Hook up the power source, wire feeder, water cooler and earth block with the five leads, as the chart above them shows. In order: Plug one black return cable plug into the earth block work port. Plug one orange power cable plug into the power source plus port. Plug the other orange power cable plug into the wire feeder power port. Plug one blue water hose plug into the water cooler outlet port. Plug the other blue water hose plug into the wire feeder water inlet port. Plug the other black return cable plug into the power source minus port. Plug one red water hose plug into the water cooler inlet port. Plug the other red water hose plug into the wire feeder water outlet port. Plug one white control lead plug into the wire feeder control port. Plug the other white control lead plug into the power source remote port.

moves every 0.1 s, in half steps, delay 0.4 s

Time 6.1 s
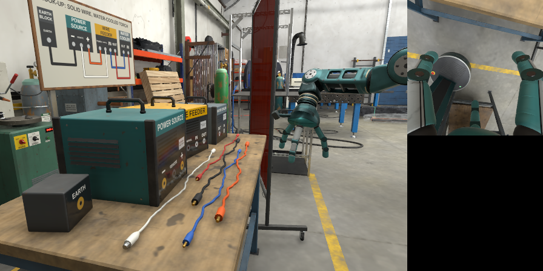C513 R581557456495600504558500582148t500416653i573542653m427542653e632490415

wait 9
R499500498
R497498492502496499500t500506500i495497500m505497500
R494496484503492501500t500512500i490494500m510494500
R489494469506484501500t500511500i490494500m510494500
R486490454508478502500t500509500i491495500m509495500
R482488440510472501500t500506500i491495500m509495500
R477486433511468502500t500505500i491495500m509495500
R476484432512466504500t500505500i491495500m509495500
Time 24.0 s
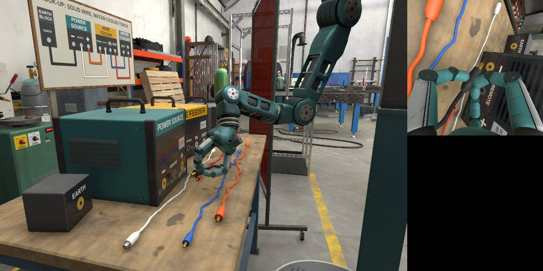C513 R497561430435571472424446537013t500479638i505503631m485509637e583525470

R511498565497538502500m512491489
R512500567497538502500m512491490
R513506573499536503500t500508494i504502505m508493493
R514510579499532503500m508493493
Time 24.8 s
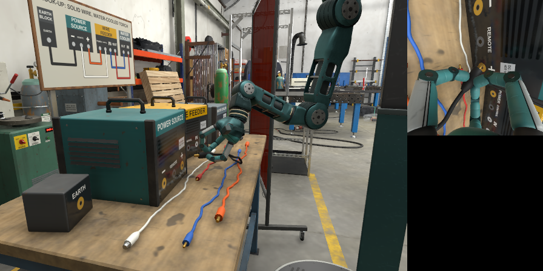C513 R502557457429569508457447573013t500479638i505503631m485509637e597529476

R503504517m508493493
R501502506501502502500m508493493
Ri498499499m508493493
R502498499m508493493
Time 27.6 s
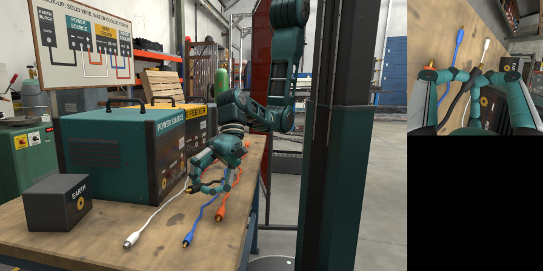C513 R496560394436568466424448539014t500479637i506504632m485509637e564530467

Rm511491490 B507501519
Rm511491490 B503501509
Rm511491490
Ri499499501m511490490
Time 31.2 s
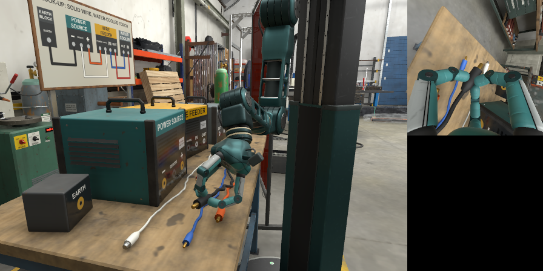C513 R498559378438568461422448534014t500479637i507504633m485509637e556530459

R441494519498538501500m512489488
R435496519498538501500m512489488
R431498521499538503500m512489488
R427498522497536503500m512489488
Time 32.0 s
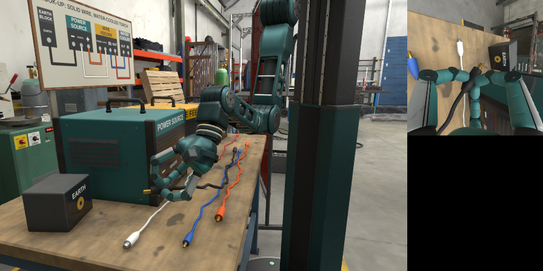C513 R473556387425566498453449572015t500479637i507504633m485509637e547528450

R418520525499524503500m512489488
R429530521499516503500m512489488
R446540514498510501500m512489488
R465544508498506501500m512489488
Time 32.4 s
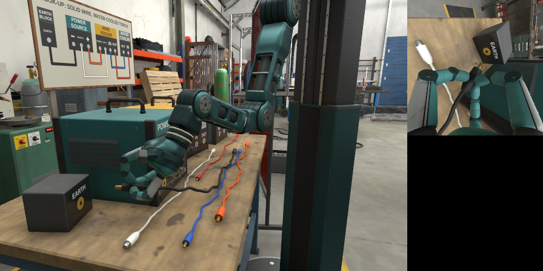C513 R455557393426565516474450583015t500479637i507504633m485509637e539524444

R478544503m512489488
R487534500m512489488
R494522500t500510493m512489488
R497510499i499500500m512489488
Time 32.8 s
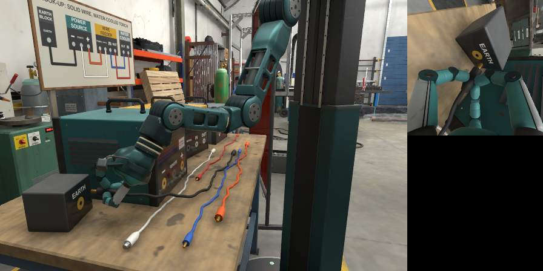C513 R440564398428564526487450586015t500479637i507504634m485509637e529520440

R499504498i499500500m512489488
Ri498500500m511489488
Rm511489489
Rm511489489
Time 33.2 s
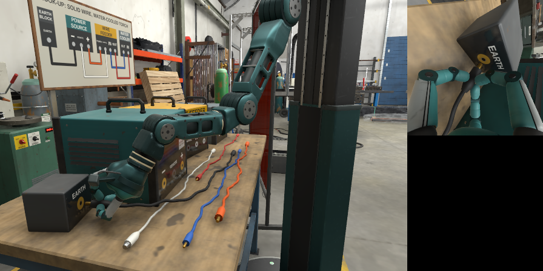C513 R436571398428564527488450586015t500479637i508504634m485509637e526518439

Rm511489489
Ri498499499m511490489
Rm511490489
Rm511490489
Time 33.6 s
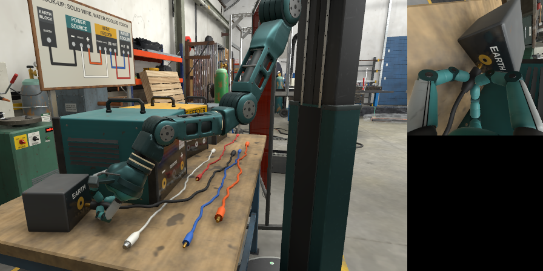C513 R436572398428564526488451586015t500479637i508504634m485509637e526518439

Rm511490489
R496496499502500499500m511490489
R492494501504500499500m511490489
R490494501504500499500m511490489
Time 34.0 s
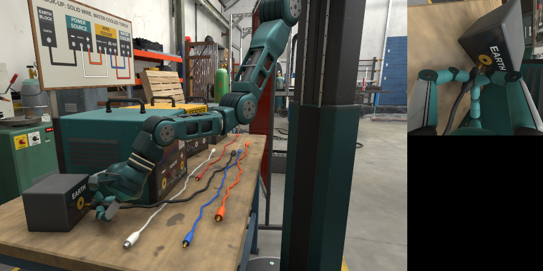C513 R436572398428564526488451586015t500479637i508504634m485509637e526518439

R490496501504500499500m511490489
R489496499t500509494i499500500m510490490
R491498499t500508495i501501502m508492492
R492500501m508492492
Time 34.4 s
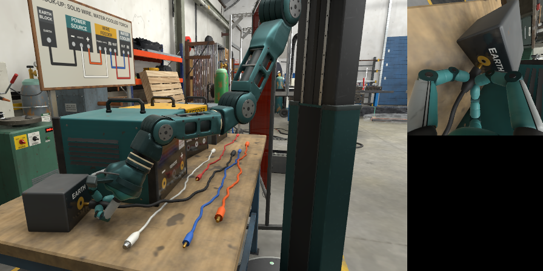C513 R435571398428564527488450586015t500479637i508504634m485509637e525517439

R490500501501500502500m509491491
R494498500503498509500m509491491
R496496499504498518500i499500500m510491491
R496496499506496525500i498499498m510491490
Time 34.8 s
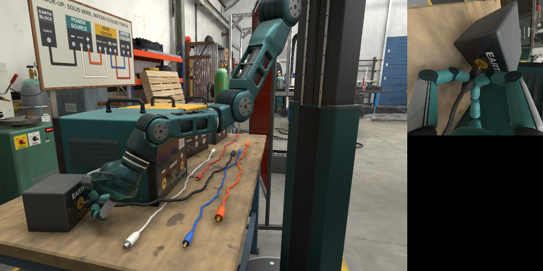C513 R433570398428564528487448585015t500480637i508504634m485509637e523516437

R495494497508494529500t500509495i496498497m511490490
R493494498506496525500i494496494m511491490
R493494498504496520500i497498497m511490491
R491496499m511490490
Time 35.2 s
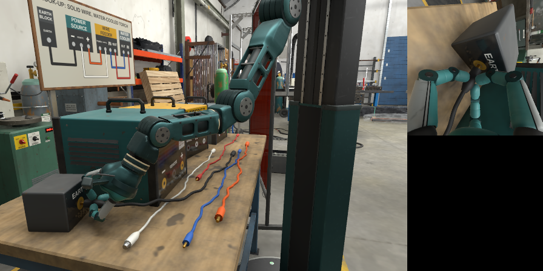C513 R432570398424559529490446583015t500480637i509505635m485509636e524516438

Ri499499500m511490490
Rm511490490
Rm511490490
Rm511490490
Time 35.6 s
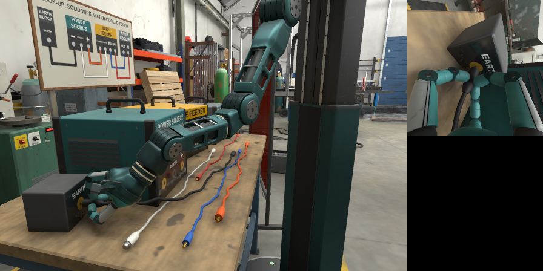C513 R431569398414543528497441580013t500479637i505503631m485509636e528518438

Rt500510494i500500501m511490490
Rt500506496m507494494
R498498501t500501499i499500500m501499499
R500500500t500499500i501500500m499500500
R500500500t500498500i502501500m499501500
R503504501501496502500t500497500m498501500
R509510501502486506500t500497500i503502500m498501500
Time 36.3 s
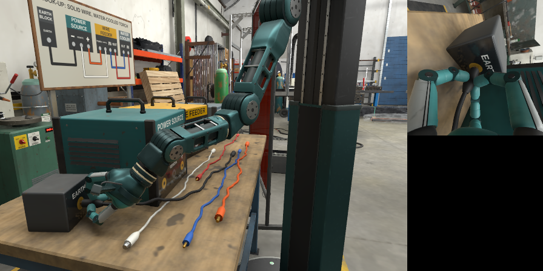C513 R431569398414542528497440580013t500479637i506503632m485509636e528518438

R513518502501478510500t500497500i508505502m496503500
R513520502502474512500t500500499i511506503m496502500
R511516501501478510500t500501500i511506504
R504510501t500502500i509505503m499500500
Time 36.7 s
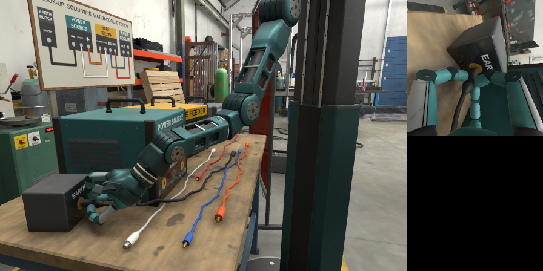C513 R431569398413541527497440580017t500477637i507504632m483510637e529519439

Rm501500500
Ri501501501
Rt500506500i496498501m504498500
Ri496498500m505497500
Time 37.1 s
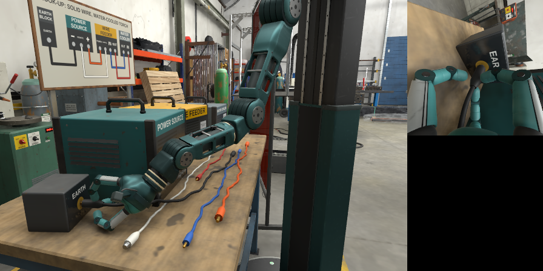C513 R434573398407534511487439578030t500476637i518511635m479512637e534523445

Ri495497500
Rt500504500i495497500m505497500
Rt500503500i499500500m505497500
Rt500504499m500500499
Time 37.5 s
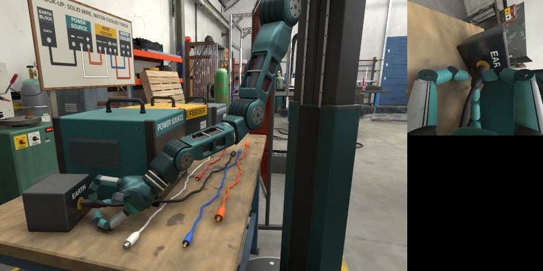C513 R433573398407534511487439578027t500480637i520511637m481511637e534523445

Rt500504500i500500499
Rt500502498i494497496m505497496
Rt500509493i484491489m517490489
Rt500513489i477487482m523487482
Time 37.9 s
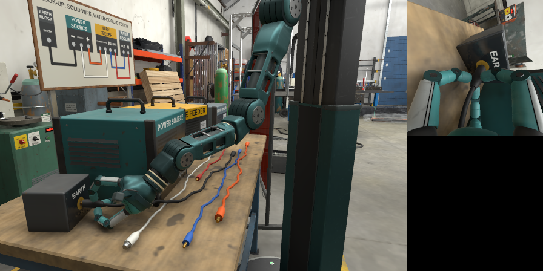C513 R434573398407534511487439578019t500484637i518510638m485509638e534523445

Rm521488483
R500502500t500515488i476486479m523487480
Rt500516486i474485477m525486477
Rt500518484i472484474m527485474
hold
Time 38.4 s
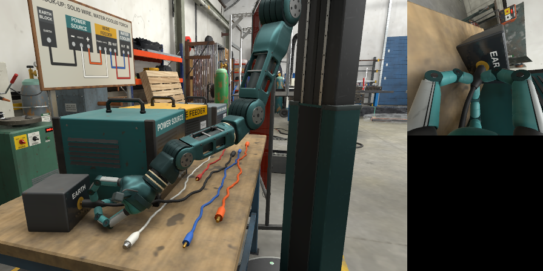C513 R433573398406534511488439578017t500487636i517510637m486508636e534523445

hold
R496502499m527485473
R489502499501502497500
R483500499
R477498499499502498500i473485476m527485473
R473498501
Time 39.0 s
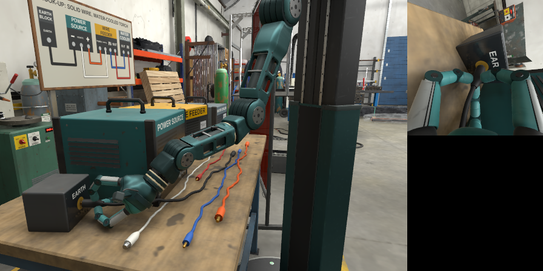C513 R434572398406533511488439578016t500487636i517510636m486508637e534523445

R470498499
R470500499
R475500500
R473500502
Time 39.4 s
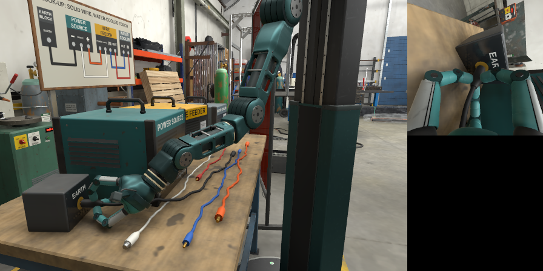C513 R433572397407534512488439578016t500487636i517510635m486508636e532522444

hold
R484502501
R492504503
R494504502
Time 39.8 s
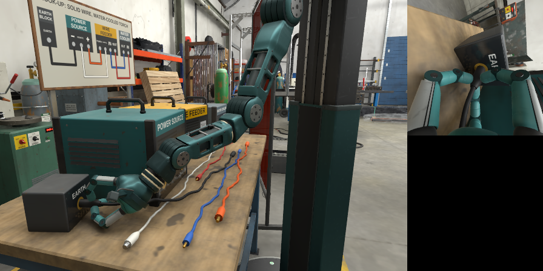C513 R432572397407534513488439578016t500487636i517510635m486508636e531521443

R494504502
hold
hold
R499502503
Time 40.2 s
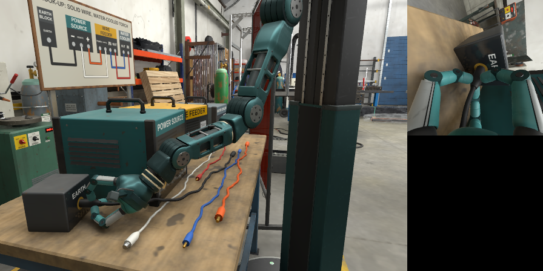C513 R432572397407534513488439578016t500487636i517510635m486508636e532522444

R503500501
R500500500
R496500501t500515488i478487483m522487481
Rt500505496i492495495m509495494
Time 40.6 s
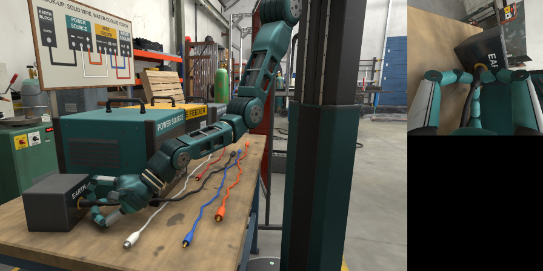C513 R432572397407534513488439578016t500487636i517510635m486508636e532522444

Rt500499500i500500501m500500501
Rt500498500i501501500m499500500
Rt500498500i502501500m498501500
Rt500498500i502501500m498501500
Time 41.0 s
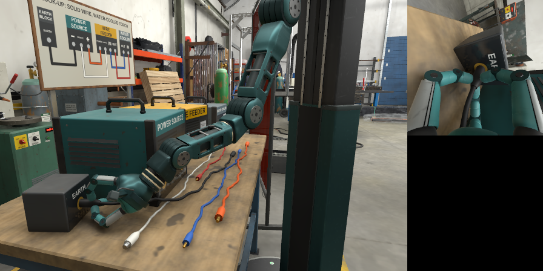C513 R432572397407534513488439578016t500487636i517510636m486508637e532522444

Rt500493500i505503500m495503500
Rt500487501i507504500m491505499
Rt500490500i505503500m493504499
Rt500495500i502501500
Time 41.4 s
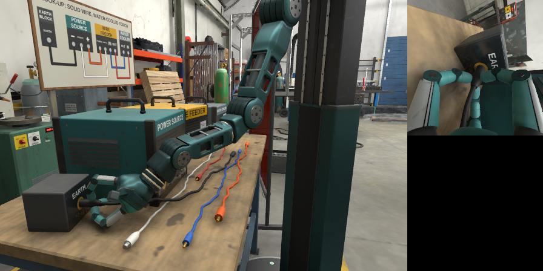C513 R432572398407534513488439578019t500484636i517510636m485509637e532522444

Rm499500500
Rt500501500
hold
hold
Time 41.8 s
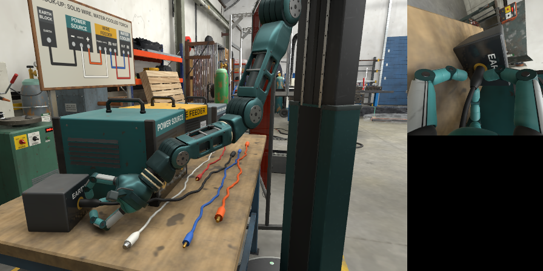C513 R431572398407534513488439578036t500473637i523513636m478513636e532522444

R506492498
R513482496
R527468491500498500500
R540458489501496497500
R549452484501490497500
R555456482501482496500
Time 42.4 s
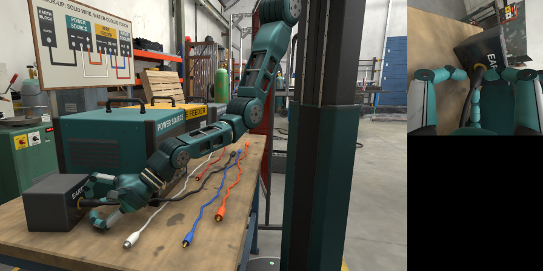C513 R432571397407534513488439578037t500474636i523513636m477513636e532522444

R560466478502474493500
R561474475503468491500
R561482475505464490500
R559488476505462490500
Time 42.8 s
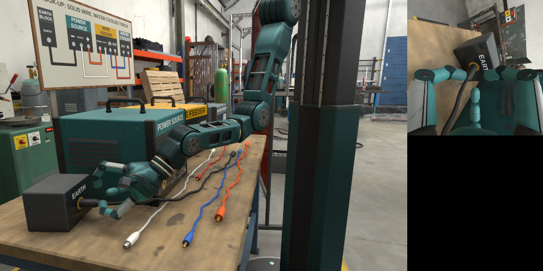C513 R440563394407536509484439578037t500474636i523513636m477513636e539525447

R559494476505462490500
R559498476506464492500
R561502474506464492500
R561504474508462491500
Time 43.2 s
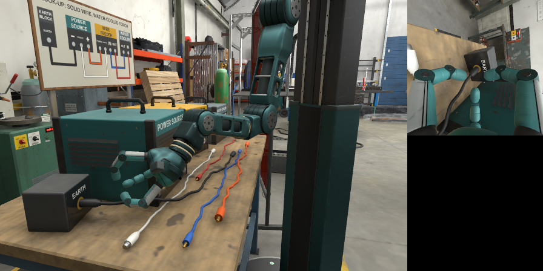C513 R454557389410542488463439570037t500474636i523513636m477513636e546528453

R561508474508462491500
R559510474508464493500
R553512476508468493500
R546512480507472496500
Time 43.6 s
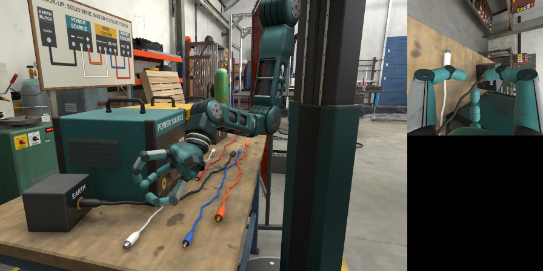C513 R467556383419549466441440554037t500474636i523513636m477513636e550529457

R533510485505478496500
R520506491503486497500
R509502495
hold
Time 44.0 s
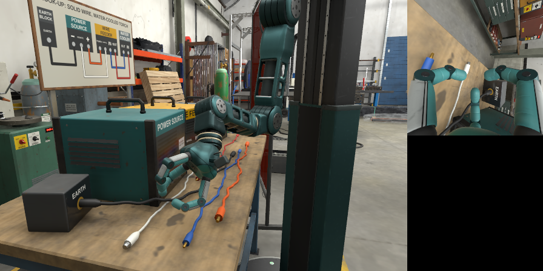C513 R481558377434556450426441532037t500474636i523513636m477513636e551530457

R500500500
hold
B500500499
B496500493
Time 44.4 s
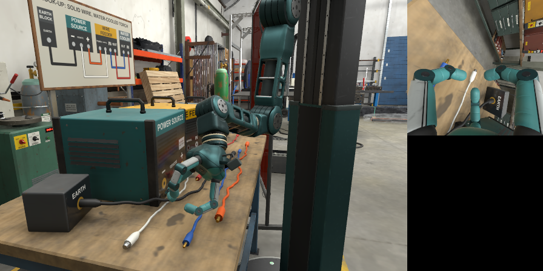C513 R486560374441558444422441522037t500474636i523513636m477513636e551530457

B490500481
R501498502 B484500468
B478501455
R501498504 B472501444
B467502436
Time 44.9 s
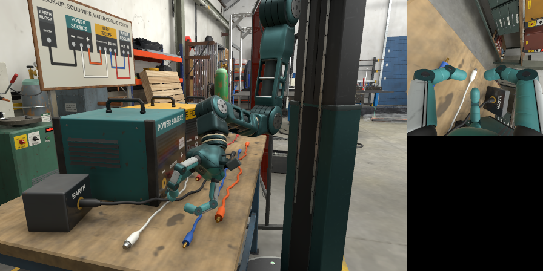C513 R486560375441558444422442522037t500474636i523513636m477513636e552530457

B464502430
B463502427
B462503426
R500500500 B462503426
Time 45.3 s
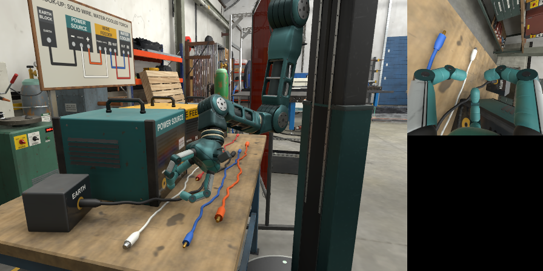C513 R482560394433558454426442534037t500474636i523513636m477513636e558530464

B465502432
B469502440
B473502447
B478501457
